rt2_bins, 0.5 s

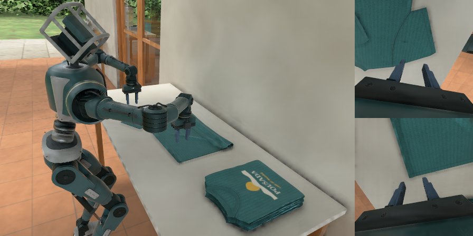R 452 -296 123, 0 0 -100, 100 0 0, 45. L 367 226 122, 1 1 -100, -100 -1 -1, 45. Base. Camera -80 -1186 757, 44 78 -45, 89 -46 6

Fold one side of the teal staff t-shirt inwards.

0 123 127 95 128 128 128 151 105 111 95 128 128 128 150 128 128 128
